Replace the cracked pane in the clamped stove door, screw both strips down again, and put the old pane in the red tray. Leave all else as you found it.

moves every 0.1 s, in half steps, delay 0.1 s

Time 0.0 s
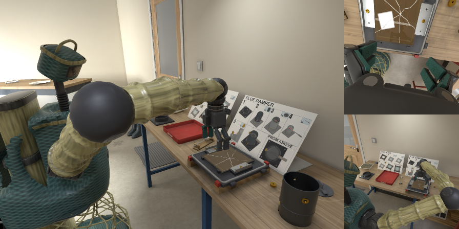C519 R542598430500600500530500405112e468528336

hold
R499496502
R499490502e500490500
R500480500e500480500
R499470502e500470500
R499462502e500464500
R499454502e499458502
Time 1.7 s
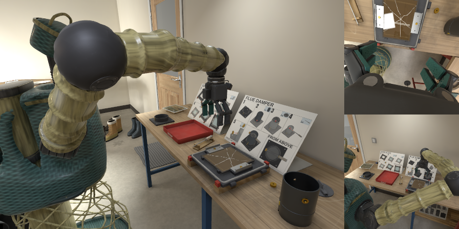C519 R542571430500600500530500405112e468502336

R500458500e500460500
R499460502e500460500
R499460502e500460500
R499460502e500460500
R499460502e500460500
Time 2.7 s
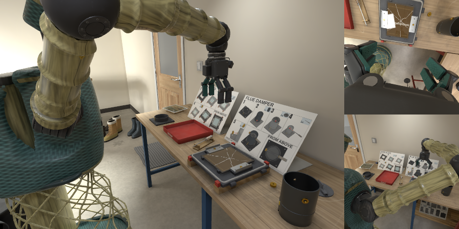C519 R542549429500600500530500405112e468480336

R499460502e500460500
R499460502e500460500
R499464502e503462500
R499472502e504466498
R500484500e503478500
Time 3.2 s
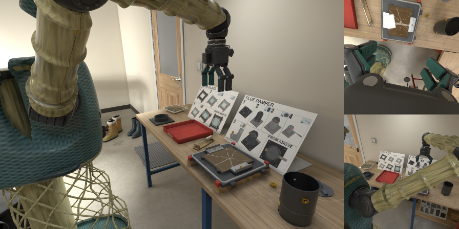C519 R542539430500600500530500405112e468469336

R500492500
hold
hold
hold
hold
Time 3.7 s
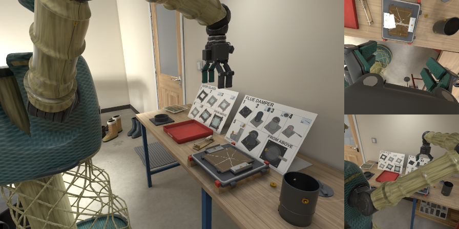C519 R542537429500600500530500405112e468466336

hold
B501500505
B503500515
B506500526
R502500507 B508500537
R502500507 B510500548
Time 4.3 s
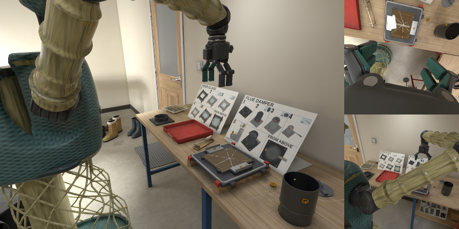C519 R544536437500600501534500406112e475466341

B513501557
R499500504 B514501564
R501500506 B515501569
B517501574
R497498503 B518501578
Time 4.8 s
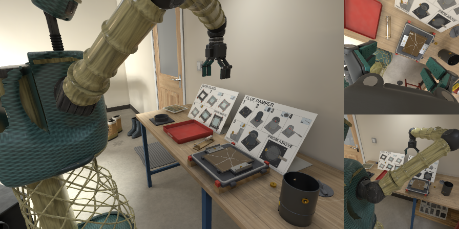C519 R552537481500600500554500416112e504466372

B517501579
B517501578
B517501576
B516501572
B515501565
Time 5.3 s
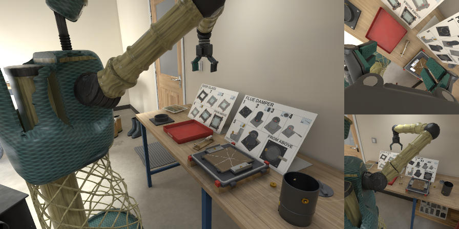C519 R546537539500600500576500434112e532466421

R498498499 B513501558
B511501549
B509501539
R500498497 B506500528
B504500517
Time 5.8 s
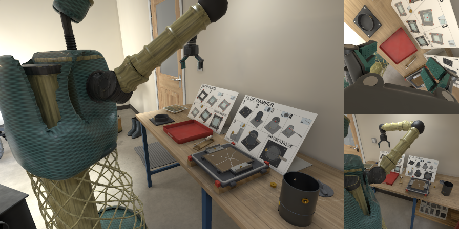C519 R532537578500600500587500451112e543466460

R501498493
hold
hold
hold
hold
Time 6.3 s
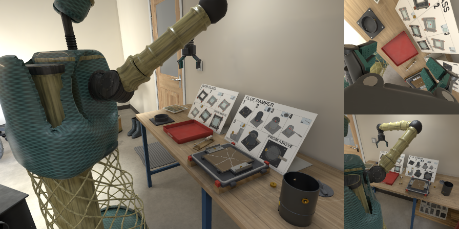C519 R530537583500600500589500454112e544466465

R488502524503510493460
R477504548506520487460
R461508574509530482460e459450570
R453514591515536478460e450446585
R452520598519540482479e443450593
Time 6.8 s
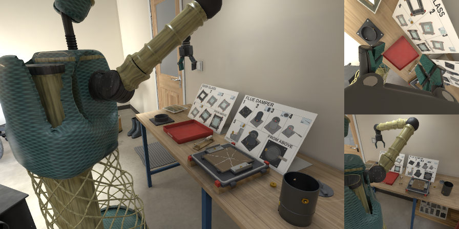C519 R526538592508600504581495442076e539459474

R455526600523542488500e442458595
R463534601523544493500e445470594
R470542601525546497500e449482595
R480548602526548500500e456494593
R490554599527548504500e462504592
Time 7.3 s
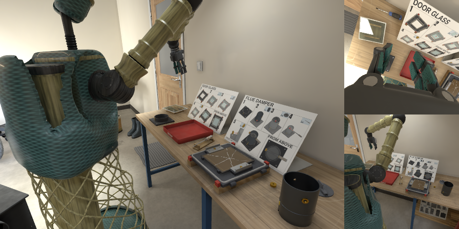C519 R516546619523596515552501414055e524449500

R503562595525548507500e471516587
R515566589522550510500e476526584
R527572581521550512500e486536578
R536576573520548513500e492544573
R546582565517548514500e496550569
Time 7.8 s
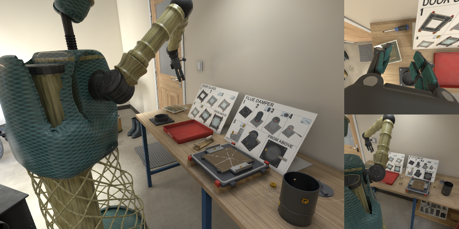C519 R518562644525594523507522403055e516455525

R551584558514546511500e500556567
R555586549511546512500e505560561
R557588541511544512500e507562555
R559590535508542512500e510568552
R560592528507542511500e511572550
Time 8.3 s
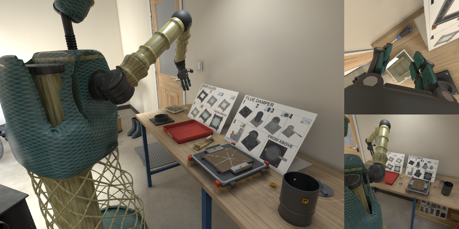C519 R531585659524594523464530412055e517470542

R559596522505542509500e512574546
R559596516505540509500e511576540
R557594512502538510500e511578537
R553588507501536508500e511576532
R542568505502528507500e508560525
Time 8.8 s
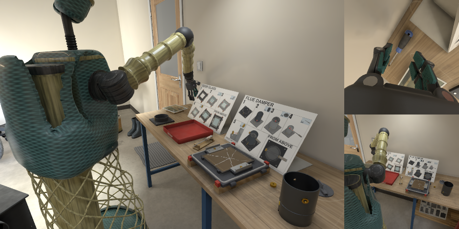C519 R547610665522596517431528433055e520491554

R529548503502520504500e506544515
R514520501
R503506500
hold
hold
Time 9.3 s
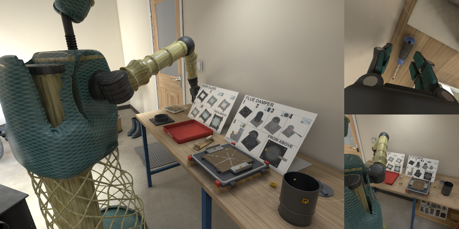C519 R554621665521597514420525445055e522501558

hold
hold
R499498502
hold
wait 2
R498510499496504505500
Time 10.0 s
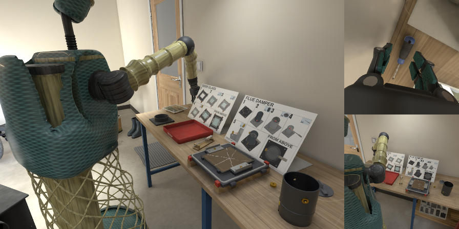C519 R554621666521597514421526445055e521501558

R498522499494508511500
R500534500492510514500
R502538501493510512500
R502540501494506508500
R502536501497502503500
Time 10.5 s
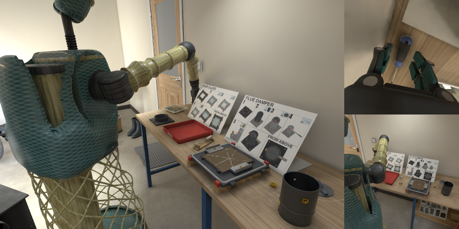C519 R554628666513599508415515449055e523509560

R503532503e503530505
R503528503e506528502
R503516503e502514501
hold
hold
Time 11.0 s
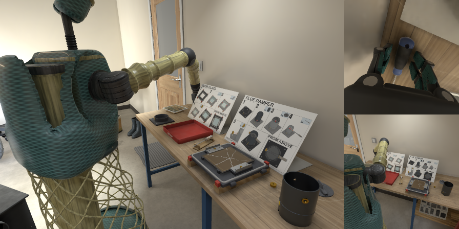C519 R555636666512599507414514450055e523517562

R498498499500500500473
hold
hold
hold
hold
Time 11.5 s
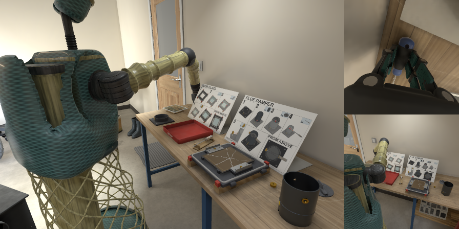C519 R555636666512599507414514450032e523517562

hold
R496476499
R493448497
R491422495
R491410492e503440477
R492400494e504438473
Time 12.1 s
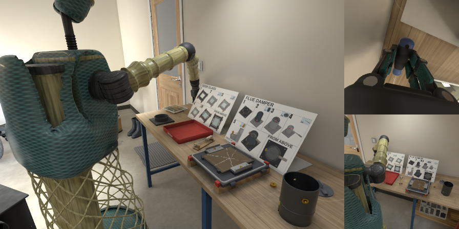C519 R553624665512599507415514450032e523509560

R493394492e500434472
R493388492e497434472
R492386494e497438472
R492388494e494440472
R489392488e493440471
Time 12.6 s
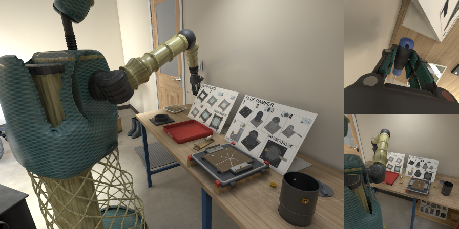C519 R551595663512599507415514450032e523492552

R479398475e493434461
R464406461e493426451
R450432444e494426444
R442458435e495432442
R450482444e497452456
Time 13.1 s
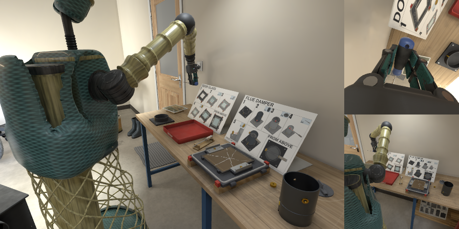C519 R542572653512599508415514450032e521473540

R464492461e498470470
R482500481
hold
R498502499
hold
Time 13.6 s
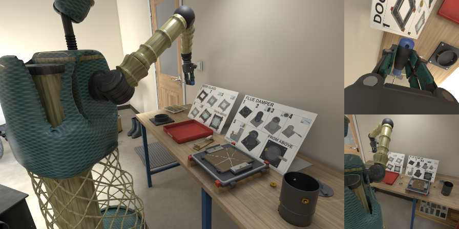C519 R536571647512599507415513450032e520465533

hold
B499500496
B498500487
B497500477
R503498497 B495500468
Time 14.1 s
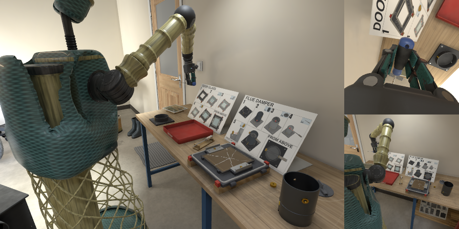C519 R540571642512599506413514452032e520465531

R503498497 B493500459
B492500451
R500496497 B491500443
R500498497 B490501437
R500498497 B489501431
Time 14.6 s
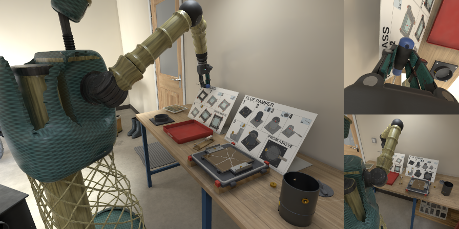C519 R565571608513599504406513468032e526465504

R500498497 B488501426
B487501423
B487501420
B487501418
R498498499 B486501418
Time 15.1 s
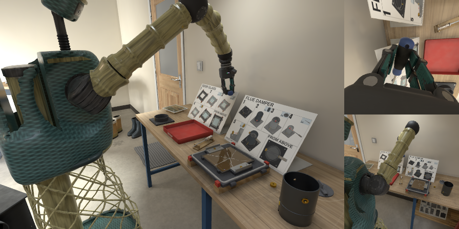C519 R591571544513599501401513496032e524465457

B486501419
B487501421
B488501424
B488501429
R499498504 B489501434
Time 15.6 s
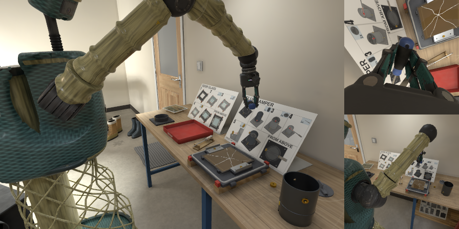C519 R597571473513599497404513525032e507465409

B490501440
B491501447
R500500503 B493501455
B494500464
R501500506 B495500473
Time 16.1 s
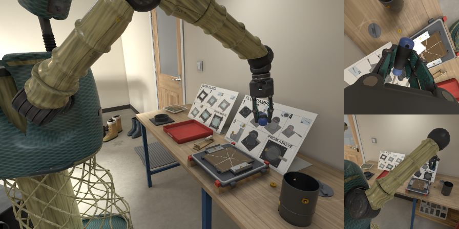C519 R589571426512599494411513544032e487465379

B497500481
B499500490
R502500504
hold
hold
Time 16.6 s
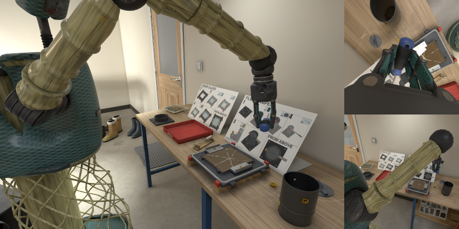C519 R586571416512599494413513548032e480465372

hold
hold
hold
R483504505497482503500
R463510508497462507500
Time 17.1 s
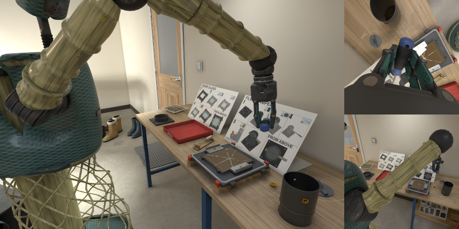C519 R586571416512599493413513547032e480465372

R442516512496442512500e493508467
R432520515493430515500e493512461
R426524515493422518500e494514462
R425524517495420519500e496516463
R425522517497418520500e496518463
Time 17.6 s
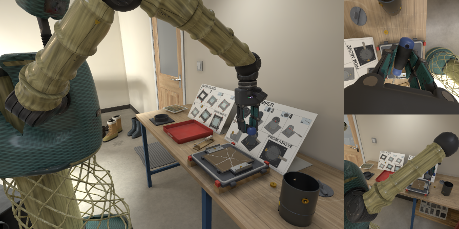C519 R569577420503600492401502487032e478466364

R425522514498418519500e498522465
R428522514499420520500e499524466
R429520512501420521500e502526468
R432520512502418522500e504526470
R432520512505420522500e503528471
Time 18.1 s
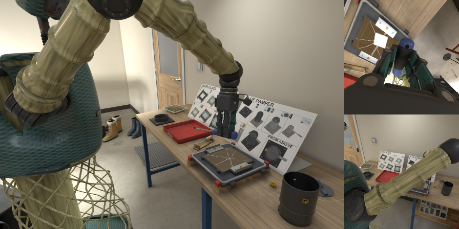C519 R550582424493599490439487422032e477472355

R434520511507420523500e504530473
R437516508508420522500e506532474
R441516506510420523500e507534475
R444518506511422524500e508534478
R447516506514422524500e508534481
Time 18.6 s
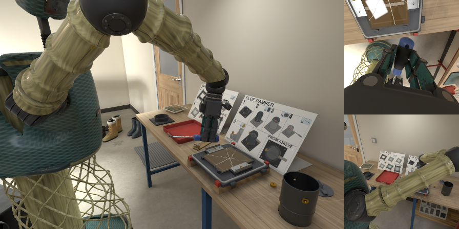C519 R533588426482597487512489401032e478479348

R449514506514422524500e508536481
R452514502516422525500e509538482
R455514502517424527500e510538485
R459512500520424526500e508538483
R462512500520424526500e510538488
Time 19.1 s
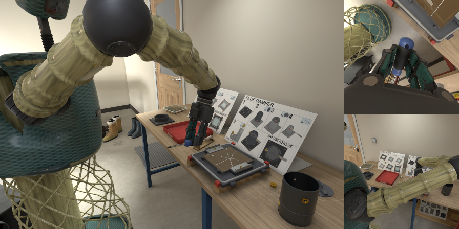C519 R520592427471594484575512435032e480489342

R464512500523424526500e510538488
R467510499524426527500e508538486
R470510496526426528500e507538488
R474508494526426528500e509540489
R477508494529428528500e507542488
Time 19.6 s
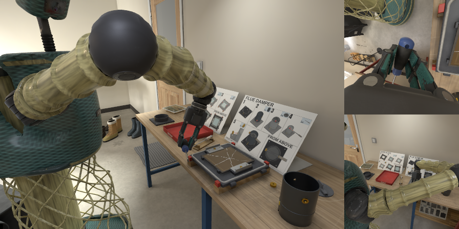C519 R511595426461590480591541504032e482499338

R479508494530430529500e506538489
R481508492532430531500e506538492
R483506492532430531500e508538493
R486504492533432532500e506536492
R488504490536432532500e505538494
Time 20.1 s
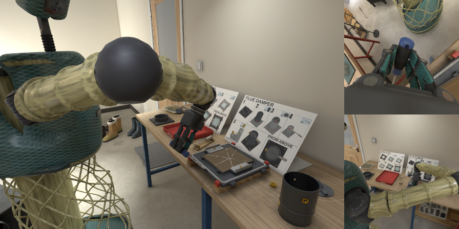C519 R506597424451584477552550569032e484510335

R490504490536432532500e505538494
R490502490538434533500e506518502
R493502489539436534500e505490509
R496502489541438533500e504480514
R499508492537444530500e508482519
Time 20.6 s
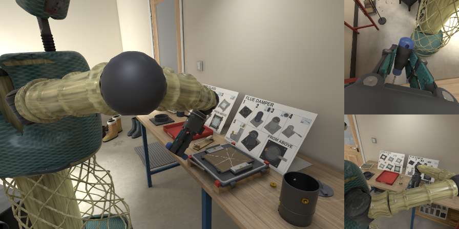C519 R503598421442577473486524596032e485516335

R504516495533450526500e512490523
R517524504520470516500
R524530512507488503500
R523520513503498497500
R520502511503500493500
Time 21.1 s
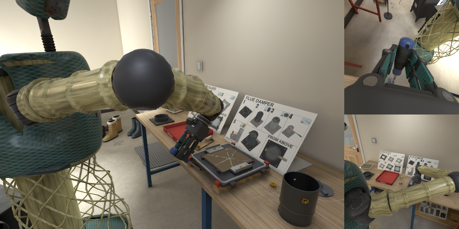C519 R507604421439573470456500590032e489515341

R517488511507500485500
R517482511510500478500
R521478512514500473500
R527474514515500468500
R530476517518500465500e472486465
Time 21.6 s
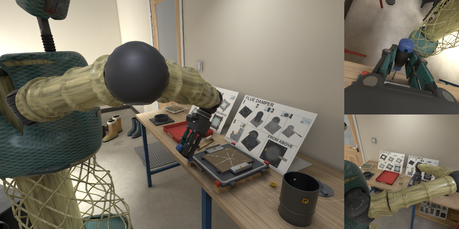C519 R513600424454586477456500590032e486512339

R535478518518500465500
R536480519519500467500
R536480519518500465500
R536484519518500465500
R536488519518500468500e480504474
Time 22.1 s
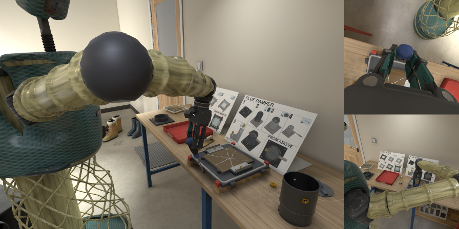C519 R522595428483598491456501590032e480508331

R529492515513500474500e485508477
R520496511509500482500
R509496508
hold
hold
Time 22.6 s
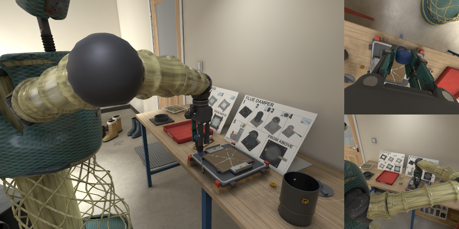C519 R528593431500600500456500590032e476509327

hold
hold
R498500499
R498502499
R498502499
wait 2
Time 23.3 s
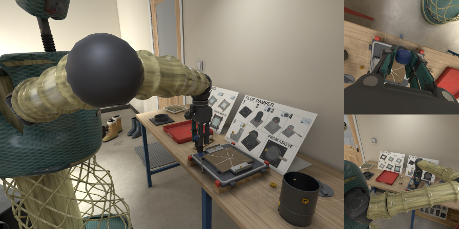C519 R528593431500600500456500590032e476509327

hold
R506498505
R512498507
R514498508
R512500507
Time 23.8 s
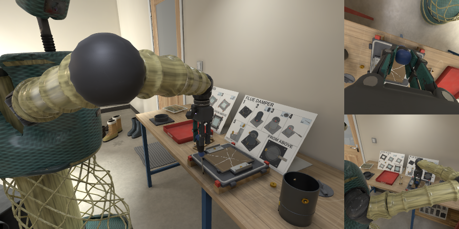C519 R530593432500600500456500590032e477508328

hold
R503498503501500498500
R500498503501500498490
hold
hold
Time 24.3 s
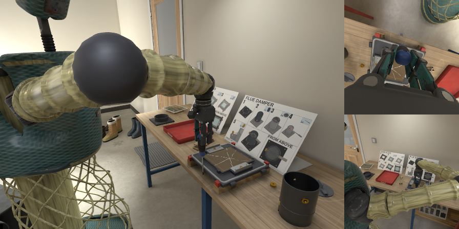C519 R531593432500600500456500590031e478508329

hold
R500498500
hold
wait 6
R493476499
R490452497500502500500
